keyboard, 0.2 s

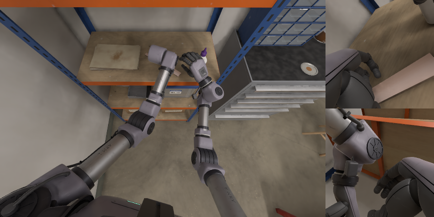R 103 464 435, -55 31 78, -27 -95 18, 30, tips 15 24 125, 22 69 126, 5 69 125, -13 70 122, -33 70 110. L 25 587 516, -8 99 10, -50 5 -87, 37, tips 16 -9 113, 24 -79 111, 5 -43 74, -11 -40 66, -27 -37 59. Base. Camera 1540, 0 93 36, 100 0 0

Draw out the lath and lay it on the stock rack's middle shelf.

R> r17 L> a4 r22 w1 thumb 0 -2 -1
